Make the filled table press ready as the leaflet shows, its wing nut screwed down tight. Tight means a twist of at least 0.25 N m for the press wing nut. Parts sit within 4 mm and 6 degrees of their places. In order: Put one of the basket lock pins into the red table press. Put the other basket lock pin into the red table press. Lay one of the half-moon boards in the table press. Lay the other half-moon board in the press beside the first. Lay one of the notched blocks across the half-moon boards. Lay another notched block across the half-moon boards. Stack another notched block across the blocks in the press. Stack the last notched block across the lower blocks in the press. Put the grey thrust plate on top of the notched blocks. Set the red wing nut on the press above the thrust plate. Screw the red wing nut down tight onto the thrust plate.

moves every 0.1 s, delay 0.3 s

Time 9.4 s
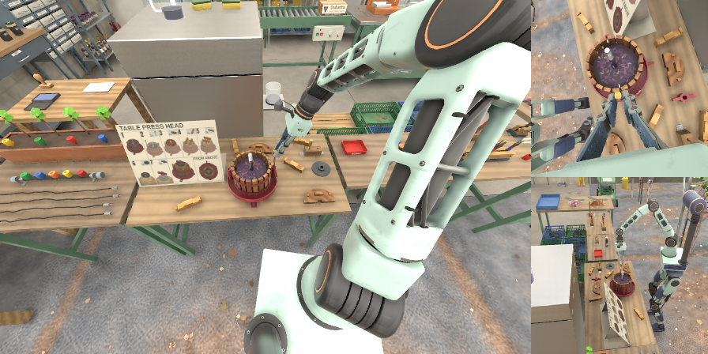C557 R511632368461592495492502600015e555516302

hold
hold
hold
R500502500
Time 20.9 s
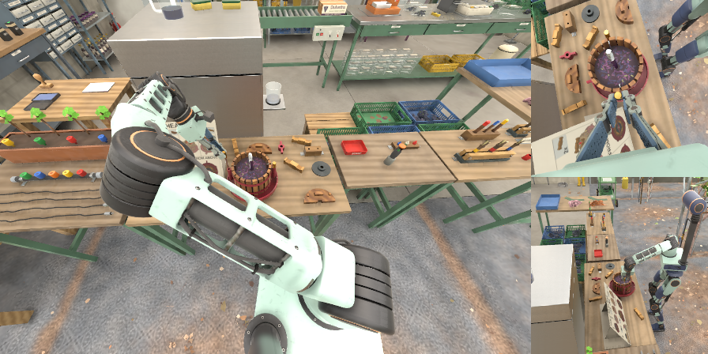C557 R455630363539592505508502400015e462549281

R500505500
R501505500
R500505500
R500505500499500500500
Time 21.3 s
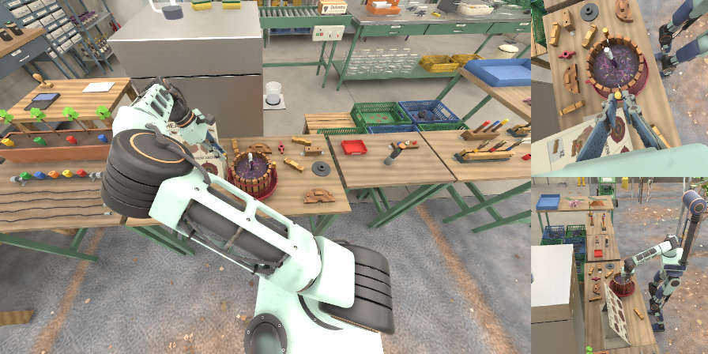C557 R455633362539592505508502400015e462550281

hold
hold
hold
R500503500
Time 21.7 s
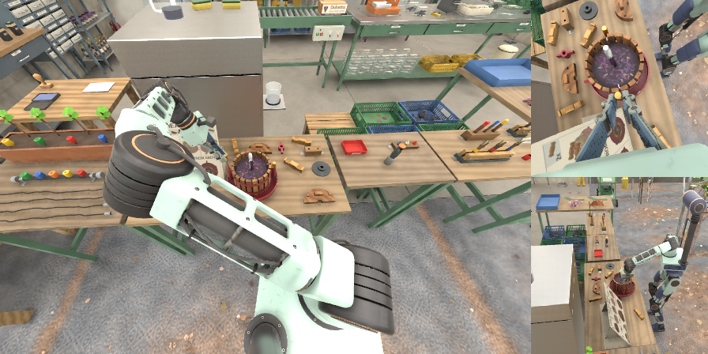C557 R455635362539592504508501400015e461551281

R500507500
R500514500
R500519500
R500523500
R500523500
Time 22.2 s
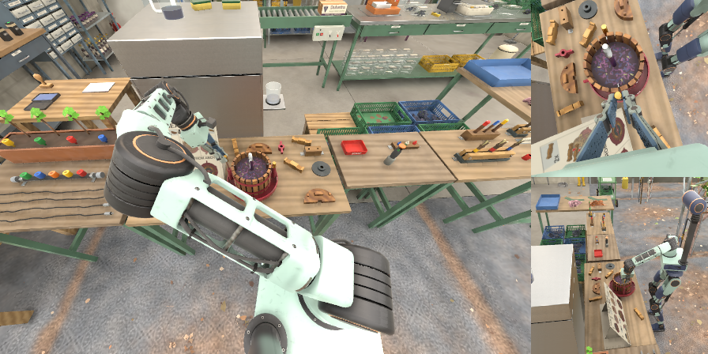C557 R455636362539592504508501400015e461551282

R500520500
R500516499
R500510499
R500504500e498504498
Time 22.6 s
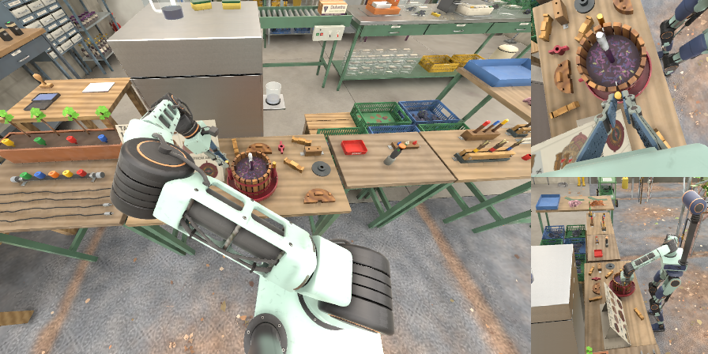C557 R455646362539592504508501400015e459556283

R500502500
hold
hold
R500500500
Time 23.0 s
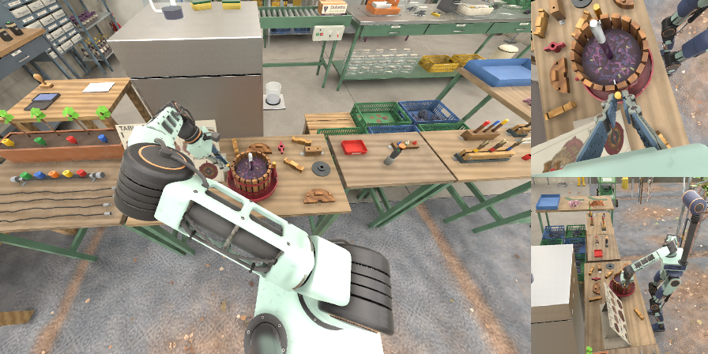C557 R455650362539592504508501400015e459558283

hold
hold
hold
R500500500500500500519
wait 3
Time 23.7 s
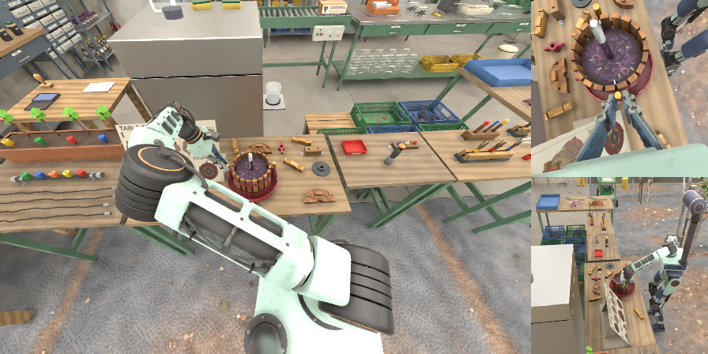C557 R455650362539592504508501400016e459558283

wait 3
R500499500
R500494500
R501484500
R502473501501498500500
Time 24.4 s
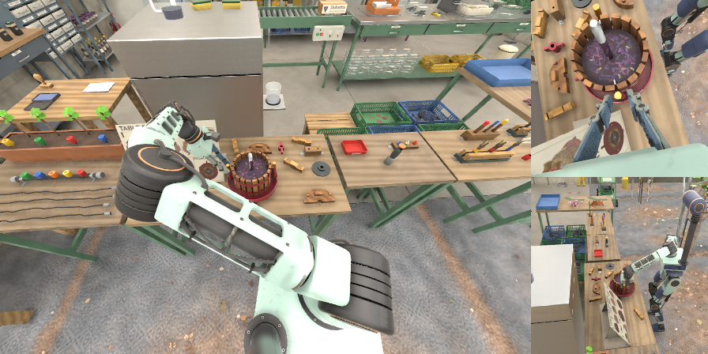C557 R455650362539592504508501400034e459558283

R507463503501494500500
R514456505502489501500
R523453508503485501500
R531455510503482501500
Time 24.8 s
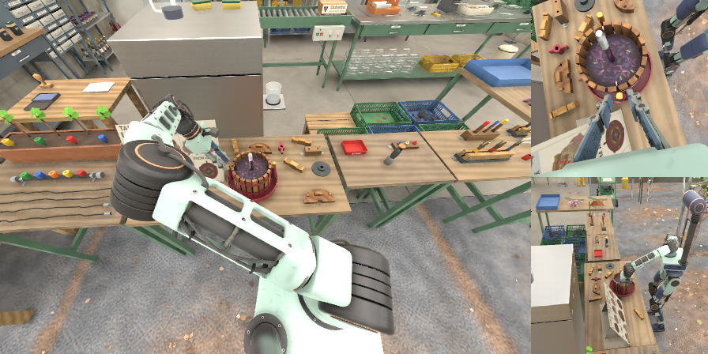C557 R455643363539592505510501400034e460554281

R540459513503480501500
R546466515504480501500e528461485
R550471517504480501500
R552477518503480501500
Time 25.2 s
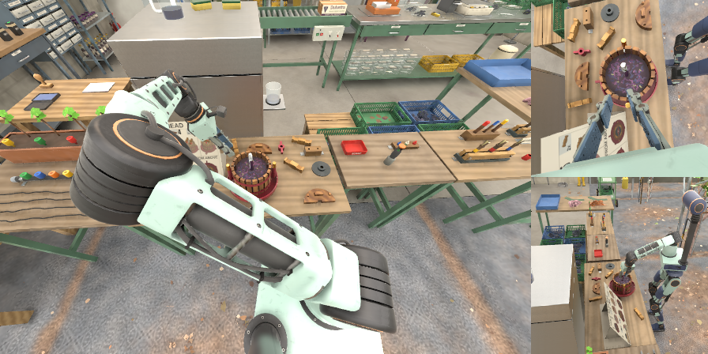C557 R466622367534592518534506406034e470533273

R552483518503481502500
R555487519503480502500
R556490518503480502500
R557494519502480502500
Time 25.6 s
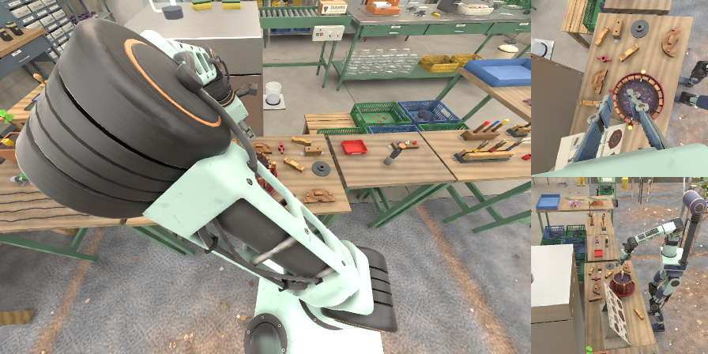C557 R485612373525592530557511419034e482520270

R555499518502480503500
R553503518502482503500
R547506515501486502500
R538509512501491501500
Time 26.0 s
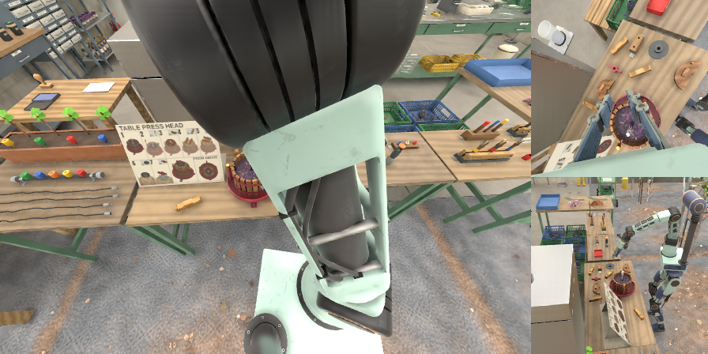C557 R512607383508591540580518443034e510506276

R523507508501495500500
R510504503
R503501500
hold
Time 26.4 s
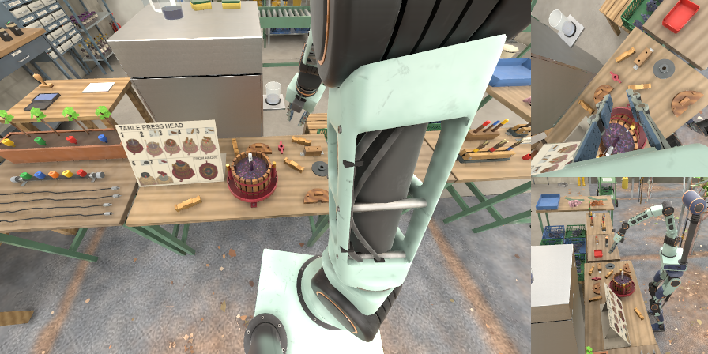C557 R530610389498591542588522458034e520506283

hold
hold
hold
B501501506
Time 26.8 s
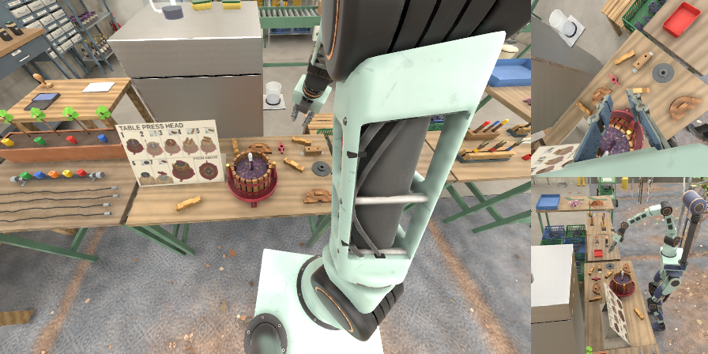C557 R531611390498590543589521459034e520506284

B505505518
B509509535
B513513549
R499501501 B515515560
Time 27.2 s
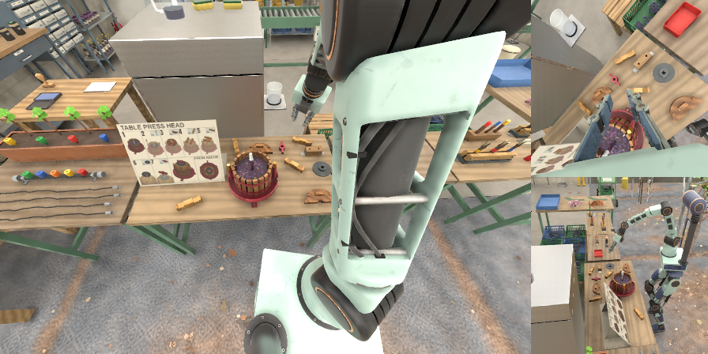C557 R531610390498590543589522459034e520506284

B517517566
B517518569
B517518568
B515516562
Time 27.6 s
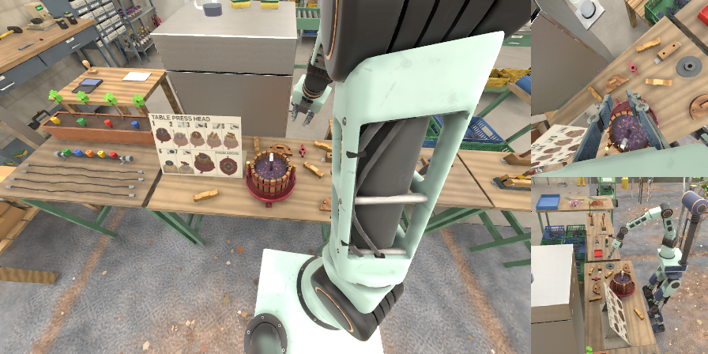C557 R531611390498590543589521459034e520506284

B512513551
R501499499 B509509537
B505505521
hold
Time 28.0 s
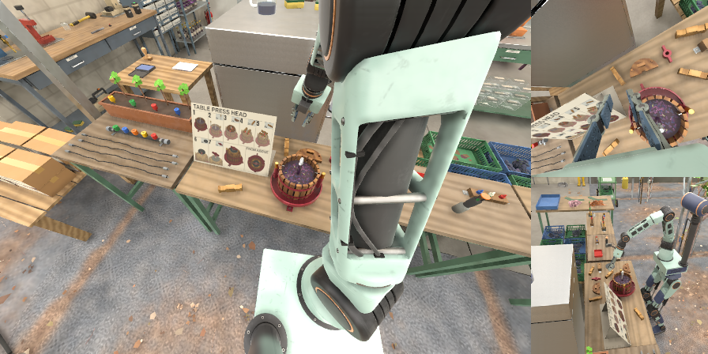C557 R531611390498591542589521459034e522506283

hold
hold
hold
hold
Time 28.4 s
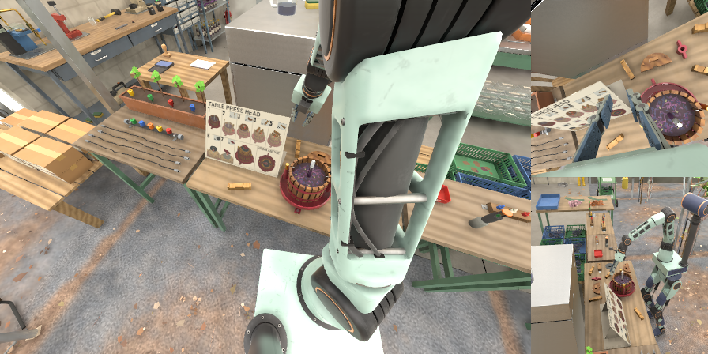C557 R531611390498590543589521459034e520506284

R504502501
R509506504499500499513
R522516510497500499500
R534526515495499498519
R541536517494499497500
